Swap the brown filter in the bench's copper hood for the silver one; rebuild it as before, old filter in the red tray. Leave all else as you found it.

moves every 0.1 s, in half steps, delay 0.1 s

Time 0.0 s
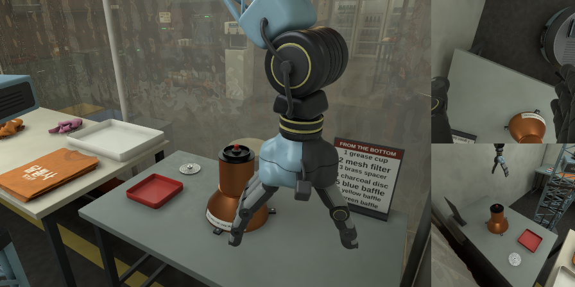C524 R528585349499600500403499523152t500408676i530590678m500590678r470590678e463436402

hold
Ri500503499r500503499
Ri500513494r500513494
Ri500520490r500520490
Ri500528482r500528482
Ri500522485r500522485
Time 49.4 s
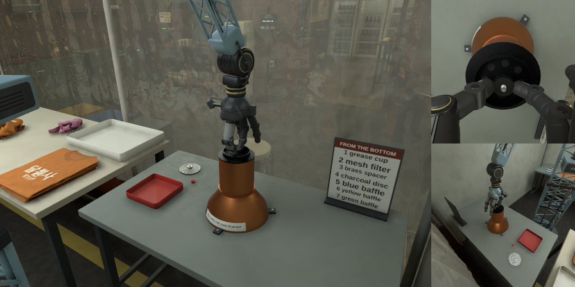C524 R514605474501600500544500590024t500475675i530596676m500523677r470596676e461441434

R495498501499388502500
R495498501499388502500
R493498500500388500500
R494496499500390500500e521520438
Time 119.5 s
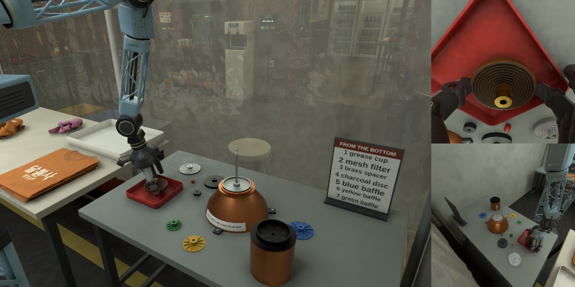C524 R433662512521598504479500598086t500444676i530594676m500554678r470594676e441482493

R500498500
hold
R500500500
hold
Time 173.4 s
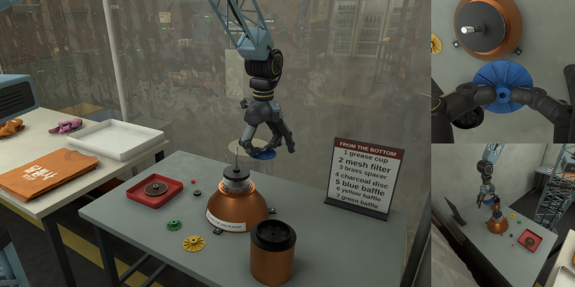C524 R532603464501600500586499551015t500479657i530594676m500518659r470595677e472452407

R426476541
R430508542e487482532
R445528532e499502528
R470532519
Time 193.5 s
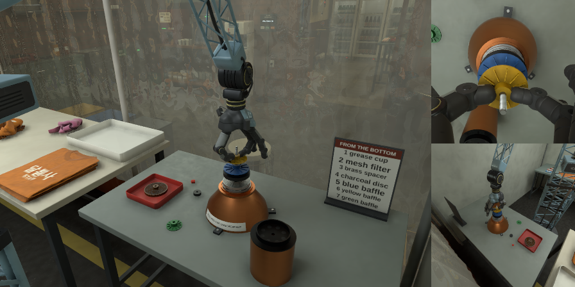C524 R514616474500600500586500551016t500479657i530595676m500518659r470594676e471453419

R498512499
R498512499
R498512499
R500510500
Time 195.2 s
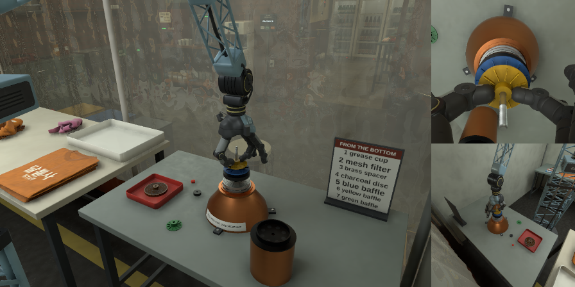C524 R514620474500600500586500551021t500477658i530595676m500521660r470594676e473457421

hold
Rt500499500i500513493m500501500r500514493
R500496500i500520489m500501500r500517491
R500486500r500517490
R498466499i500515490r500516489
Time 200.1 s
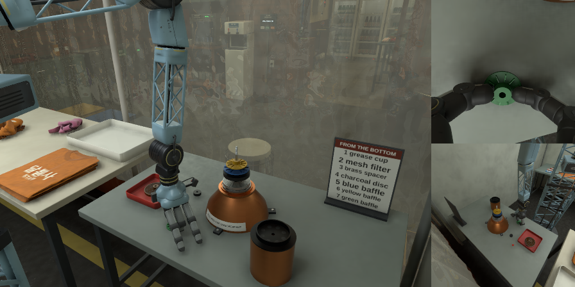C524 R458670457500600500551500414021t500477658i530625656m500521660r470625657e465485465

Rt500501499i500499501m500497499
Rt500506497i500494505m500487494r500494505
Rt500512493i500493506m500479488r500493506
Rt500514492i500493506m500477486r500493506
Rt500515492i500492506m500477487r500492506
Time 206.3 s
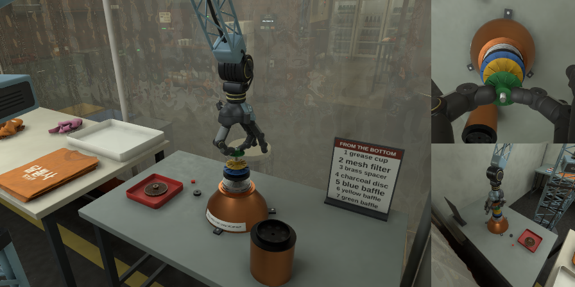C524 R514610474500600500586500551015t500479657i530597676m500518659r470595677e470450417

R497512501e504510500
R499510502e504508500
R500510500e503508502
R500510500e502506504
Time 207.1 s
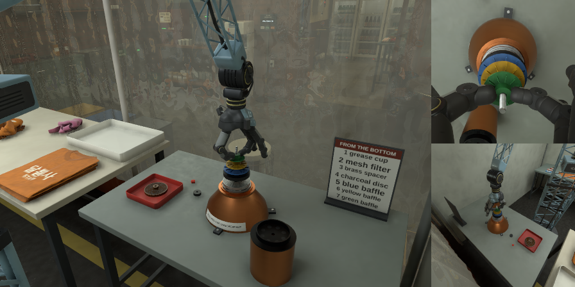C524 R514615474500600500586500551015t500479657i530597676m500518659r470595677e472454418

Re502504501
hold
hold
Rt500510496m500481490
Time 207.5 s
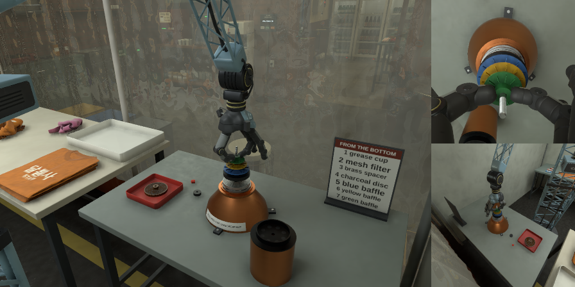C524 R514616474500600500586500551015t500479657i530597676m500518659r470595677e472455418

Rt500504499m500493497
Rt500499500m500499500
Rm500501500
Rt500499499
Rm500500499
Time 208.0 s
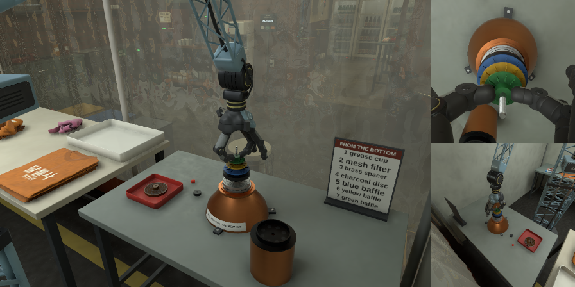C524 R514616474500600500586500551019t500478657i530597676m500520660r470595677e472455418

Rt500497499m500502499
hold
Rm500502500
Rt500499500i500508496r500509496
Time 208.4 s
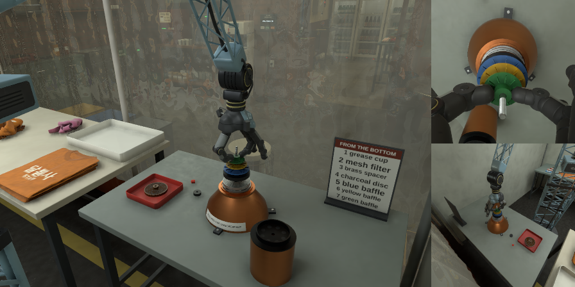C524 R513616475500600500586500551023t500475656i530597676m500522659r470595677e472455418

Rt500500501i500516491m500501501r500517491
R498492499t500500501i500520487m500501501r500517490
R498482499i500516489r500514491
R500462500i500510492r500511491
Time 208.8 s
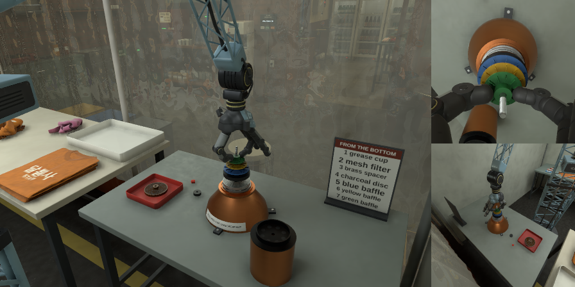C524 R513615474500600500586500551025t500475657i530614666m500523660r470611668e472454418

R500448500i500509493r500511491
R500438500i500506495r500505495e483460482
R498440499e484462481
R500454500i500502498r500505496e486472484
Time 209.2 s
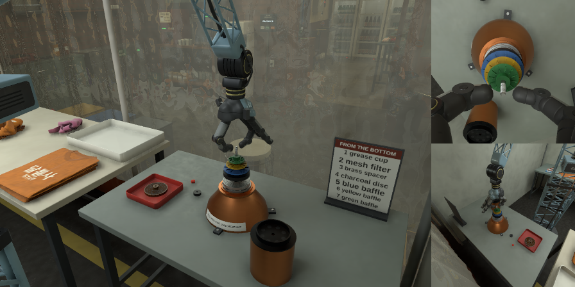C524 R513605474500600500586500551025t500475657i530623658m500523660r470618663e469448416

R500470500e492484490
Re496494495
Rr500505496
hold
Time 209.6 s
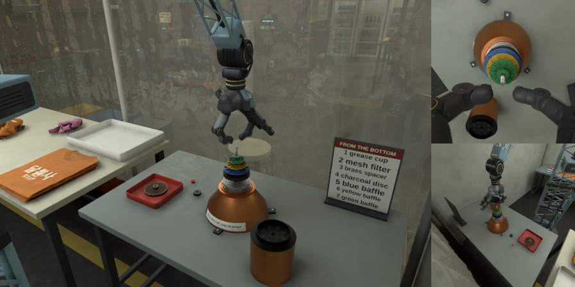C524 R513600474500600500586500551025t500475657i530624657m500523660r470622660e467443414

R500500500
Rr500503498
Rt500497503i500498501m500503502r500501499
Rt500484514i500491508m500517513r500493506
Rt500459522i500479515m500541520r500480514
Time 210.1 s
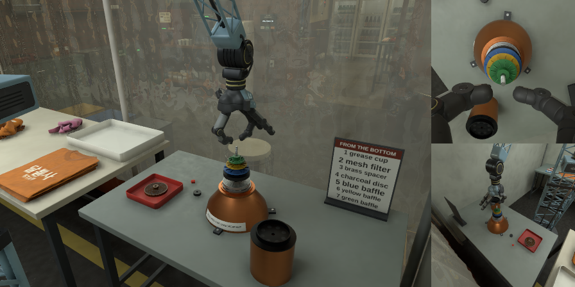C524 R513600474500600500586500551028t500473659i530623658m500524661r470624658e467444414

Rt500443517i500471518m500552516r500471518
Rt500450506i500474514m500545506r500474514
Rt500468497m500526499
Rt500484496m500516497r500493503
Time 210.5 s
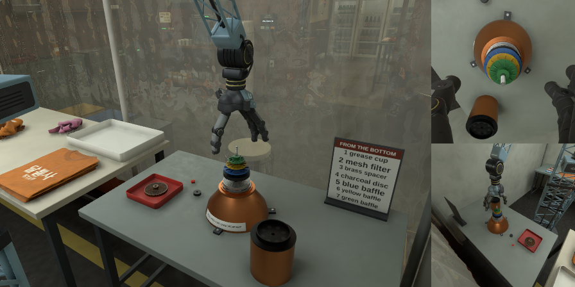C524 R513600474500600500586500551138t500418679i530594676m500579680r470595676e467444414

hold
hold
R503504488t500502500i500495501m500496500r500496501
R508508472t500507500i500492500m500491500r500492500
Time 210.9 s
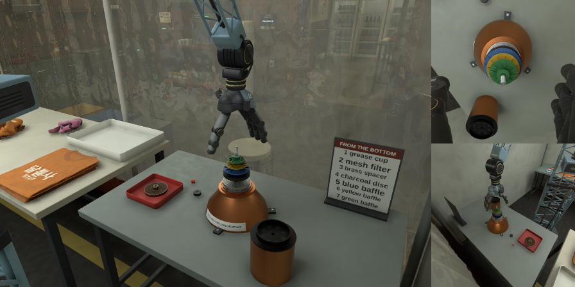C524 R513600474500600500586500551152t500408676i530591678m500590678r470591678e467444414

R516518442t500510500i500490500m500489500r500489500
R525524421t500510499i500490499m500496499r500490499e511512451
R530530401t500507499i500496500m500496500r500497500e513518436
R532532393t500501499i500497500r500497500e512520430
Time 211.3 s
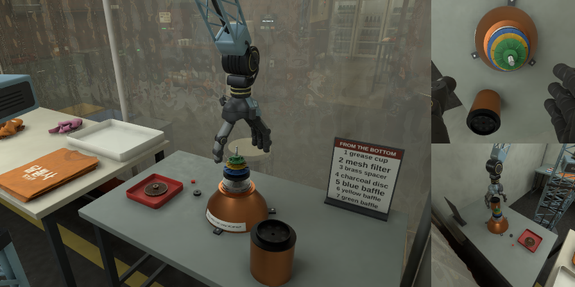C524 R517604462500600500586500551137t500419676i530578678m500579678r470578678e469445408

R531536388t500500499m500497500e510524429
R531536388t500499500i500499500m500499500r500499500e509526431
R534536387t500507502i500494501m500495501r500495501e508528430
R534534387498502499500t500501500i500499500m500499500r500499500e506530429
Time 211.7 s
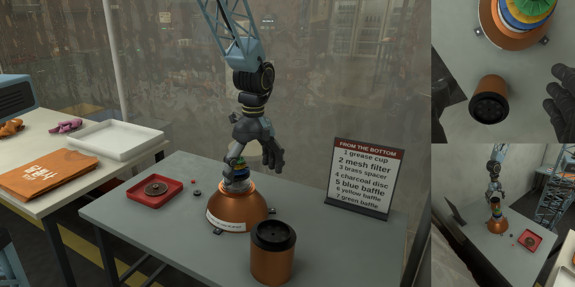C524 R524611440500600500586500551134t500419676i530577678m500577678r470577678e471450394

R531536388t500506501i500497500m500497500r500497500
R532534390t500499499i500502499m500502499r500502499
R528532400i500502500
R525530417r500502500
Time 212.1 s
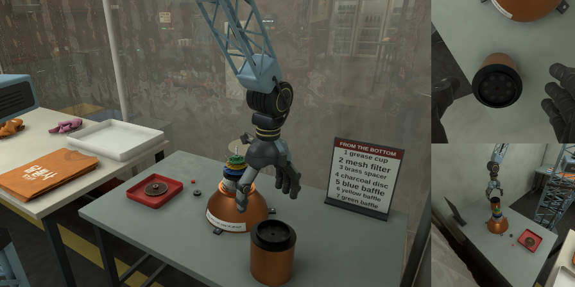C524 R530618418499600500586501550128t500423676i530575678m500575678r470575678e472456380

R516528447m500501500
R507528474e504524482
R502518492
hold
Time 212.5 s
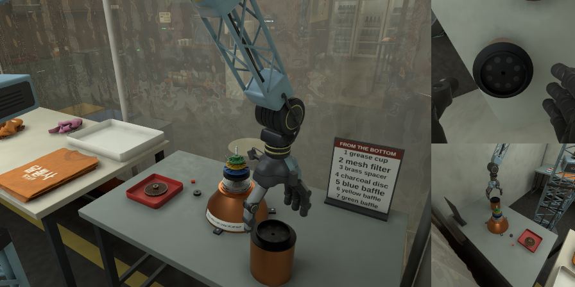C524 R533624408499600500586500550131t500422676i530577678m500577678r470577678e472462372

hold
hold
hold
hold
R500510500
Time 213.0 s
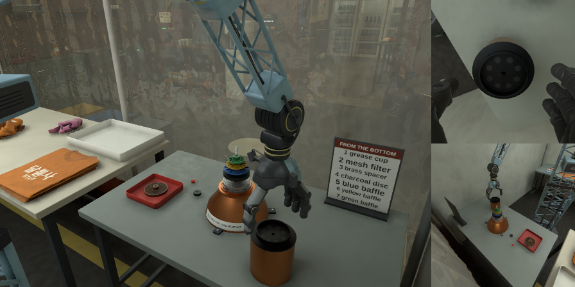C524 R533624408500600500586500550131t500422676i530577678m500577678r470577678e473463372

R498526499
R498554499
R499574497
R500588500
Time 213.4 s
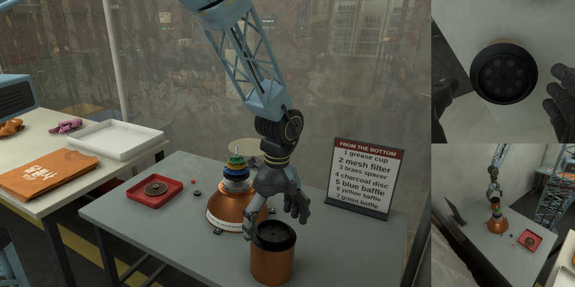C524 R533631408500600500586501550131t500422676i530577678m500577678r470577678e474467373

R500584500e519570507
R500566500
R500540500
R500518500
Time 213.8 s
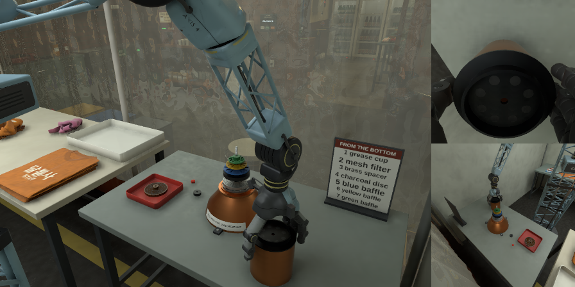C524 R533646408499600500586501550131t500422676i530577678m500577678r470577678e478480374

hold
hold
Rt500502500i500499500m500498500r500499500
Rt500506500i500495500m500494500r500495500
Rt500509500i500492500m500491500r500492500
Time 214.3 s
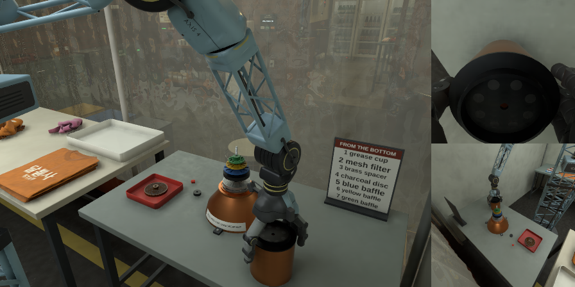C524 R533648408500600500586500550131t500422676i530577678m500576678r470577678e479482375

Rt500511500i500490500m500489500r500490500
Ri500489500m500489500r500489500
Rt500498500i500501500m500499500r500501500
Rt500505502i500499501m500494501r500499501
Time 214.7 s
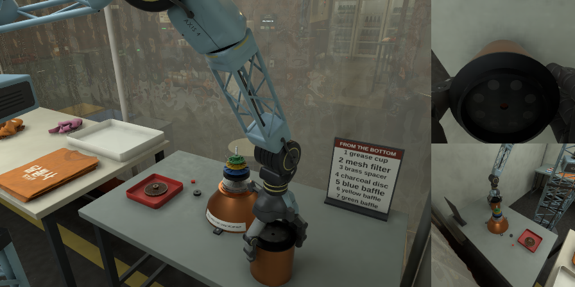C524 R533648408500600500586500550115t500430676i530566678m500569678r470566678e479482375

Rt500516502i500495501m500489501r500495501
Rt500525502i500488501m500485502r500488501
R499500502501500498500m500484501
Rt500526500i500486500m500477501r500488500
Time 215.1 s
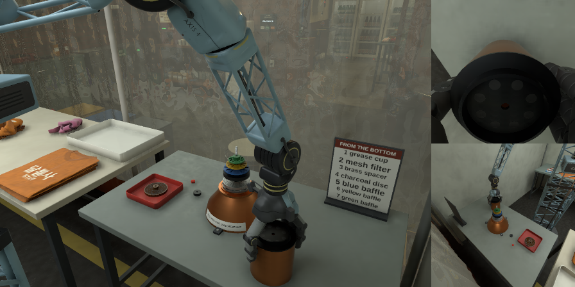C524 R533648408500600500586500550114t500432677i530564679m500569678r470563679e479482375

Rr500487500
R498500499
hold
R498494499
R500482500
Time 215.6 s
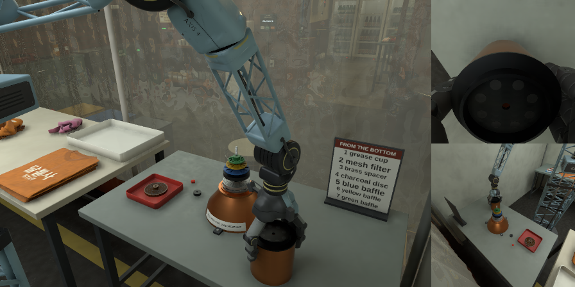C524 R533648408500600500586500550113t500433677i530563679m500570678r470562679e479482375

R500460504
R495434511
R491410527
R487398544e480418514
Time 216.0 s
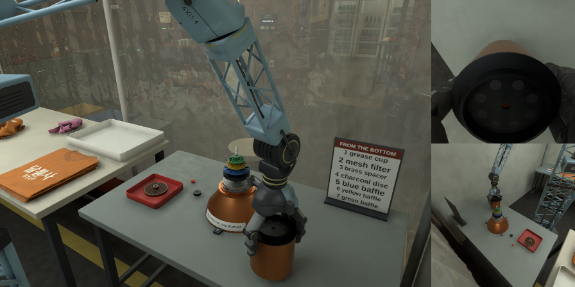C524 R533642409500600500586500550113t500433677i530563679m500569678r470562679e477476375

R483392558e477416519
R480394560e475418522
R481394561e474420524
R481394561
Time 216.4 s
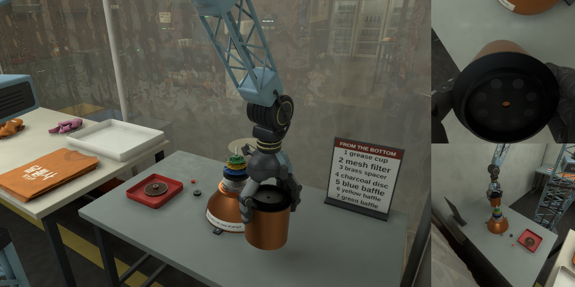C524 R530621418501600500586499550113t500432677i530562679m500569678r470562679e473459379

R481394561
R481394561
R479398565e466436521
R479404574e469444523
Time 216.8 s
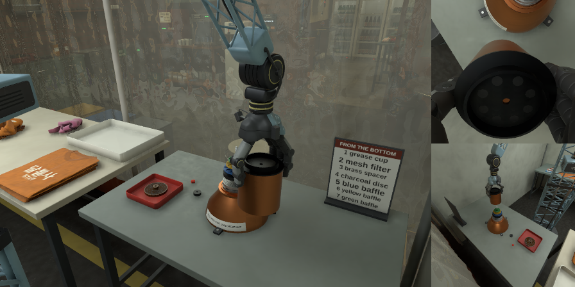C524 R526601430501600500586499550113t500432677i530562679m500569678r470562679e466443385

R476416581
R473426591
R467438600
R468450607e486476554
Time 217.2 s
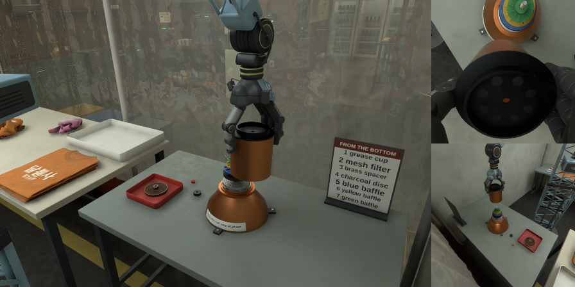C524 R521584446501600500586499550113t500432677i530562679m500569678r470562679e460432392

R470462603501498498500
R472476593
R478498575
R483526551
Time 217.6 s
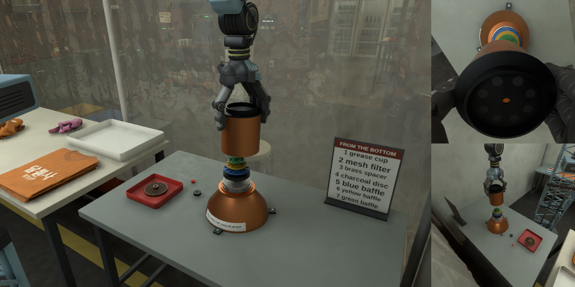C524 R515576466502600500586499551113t500432677i530562679m500569678r470562679e458428403

R491556527e527538526
R497574510
R499584502
R500584500
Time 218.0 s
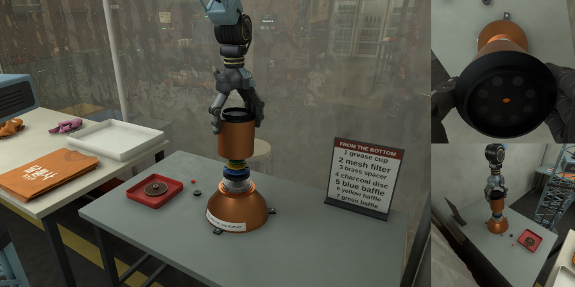C524 R513586474501600500586499551113t500432677i530562679m500569678r470562679e462434410

R500582500
R498578499e527554517
R498566499e523548512
R498546499e515534509
